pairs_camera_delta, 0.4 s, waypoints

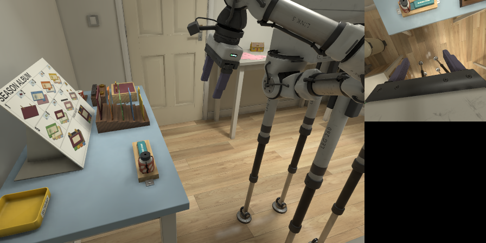R 79 -101 582, -22 79 58, -25 -62 74, 86. Base. Camera 460, -1 -87 -49

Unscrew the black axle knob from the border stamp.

position x=-130 y=+78 z=-16 rotation rx=-6.8 ry=+21.3 rz=+5.3 grip=-30
